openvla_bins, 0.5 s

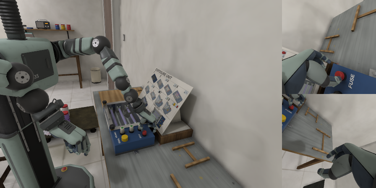R -199 182 461, -4 91 42, 98 11 -15, 23, tips 13 15 105, 13 64 106, 6 37 63, -8 34 55. L 37 185 740, -4 91 42, -98 -12 15, 30, tips 13 -10 104, 13 -67 106, 5 -37 62, -8 -34 55. Base. Camera 1376, 4 -91 -42

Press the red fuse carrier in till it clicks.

127 128 128 128 128 128 73 128 128 128 128 128 128 128 128 128 128 128 128 83 70 141 128 128 128 91 128 123 128 128 128 128 128 128 128 128 128 128 128 128 128
